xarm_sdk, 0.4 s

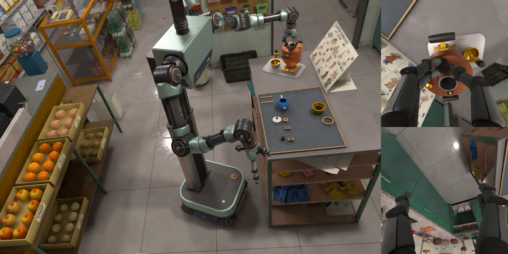R 520 -348 1143, 29 0 -96, 0 100 0, 126, tips 0 -75 146, 12 74 147, -12 74 147. L 414 689 1082, -1 0 -100, -93 36 1, 13, tips 0 16 145, 12 -14 146, -12 -14 146. Base. Camera 768 -1123 2268, -42 57 -70, 89 42 -19
right.set_servo_cartesian([519.9, -348.5, 1143.2, 180.0, 17.0, 180.0])
right.set_gripper_position(850)
right.move_thumb(0.0, -74.9, 145.6)
right.move_index(11.5, 73.7, 146.7)
right.move_middle(-11.5, 73.7, 146.7)
left.set_servo_cartesian([413.9, 689.5, 1082.0, 179.5, 0.1, -111.2])
left.set_gripper_position(87)
left.move_thumb(0.0, 16.1, 145.2)
left.move_index(11.5, -13.8, 146.2)
left.move_middle(-11.5, -14.0, 146.2)
base.move(0.0, 0.0, 0.0)

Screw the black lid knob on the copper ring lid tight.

right.set_servo_cartesian([520.0, -348.6, 1143.2, 180.0, 17.0, 180.0])
right.move_index(11.5, 73.6, 146.8)
right.move_middle(-11.5, 73.6, 146.8)
left.set_servo_cartesian([415.1, 690.0, 1082.5, 179.6, -0.1, -145.8])
left.set_gripper_position(0)
left.move_thumb(0.0, -4.8, 135.2)
left.move_index(11.5, 2.1, 139.3)
left.move_middle(-11.5, 1.8, 139.4)
base.move(0.2, 0.0, 0.0)
